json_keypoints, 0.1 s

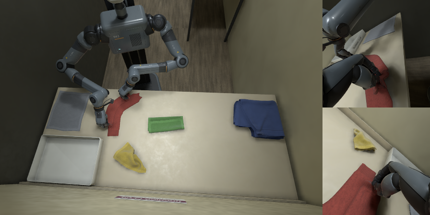R 558 -285 50, 1 1 -100, 97 -25 1, 0, tips 16 50 118, 24 54 124, 6 55 123, -13 51 121. L 366 -120 48, 0 0 -100, -34 94 0, 0, tips 17 -48 120, 25 -61 126, 6 -51 123, -13 -49 121. Base. Camera 1009 54 1196, -38 5 -92, 22 97 -4
{"right": {"points": [556.7, -285.6, 169.7, 548.5, -282.4, 49.6, 567.8, -287.3, 49.8], "thumb": [15.8, 50.1, 118.2], "index": [24.1, 54.1, 123.6], "middle": [5.6, 54.7, 123.3], "ring": [-12.9, 50.9, 121.4]}, "left": {"points": [365.8, -119.8, 168.4, 362.2, -110.9, 48.3, 369.1, -129.7, 48.4], "thumb": [17.5, -48.0, 120.3], "index": [24.7, -60.7, 126.1], "middle": [5.6, -50.9, 122.7], "ring": [-12.8, -49.3, 121.3]}, "base": [0.0, 0.0, 0.000]}

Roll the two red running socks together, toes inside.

{"right": {"points": [566.3, -274.9, 163.6, 558.3, -271.6, 43.5, 577.7, -276.6, 43.7], "thumb": [21.6, 70.3, 106.4], "index": [22.2, 35.9, 114.7], "middle": [5.6, 46.5, 119.2], "ring": [-13.1, 51.6, 121.4]}, "left": {"points": [375.3, -108.6, 162.3, 371.7, -99.6, 42.3, 378.6, -118.4, 42.3], "thumb": [21.5, -73.1, 106.0], "index": [22.7, -33.8, 114.1], "middle": [5.6, -44.1, 119.4], "ring": [-12.8, -49.2, 121.3]}}
